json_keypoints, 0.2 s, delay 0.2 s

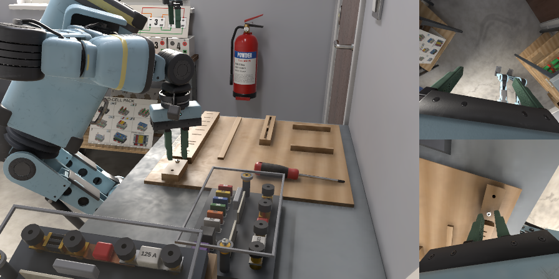R 219 -485 851, 0 0 -100, -100 2 0, 24. L 418 369 1046, 0 0 -100, 0 -100 0, 110. Base. Camera 31 -1338 1255, 28 88 -39, 95 -30 0
{"right": {"points": [219.3, -485.6, 971.0, 241.4, -485.6, 851.0, 197.6, -484.6, 851.0]}, "left": {"points": [418.2, 369.1, 1166.4, 418.3, 304.1, 1046.4, 418.2, 434.1, 1046.4]}, "base": [0.0, 0.0, 0.000]}

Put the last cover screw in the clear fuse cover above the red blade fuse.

{"right": {"points": [219.9, -486.0, 960.6, 242.0, -486.0, 840.7, 198.3, -485.0, 840.6]}}
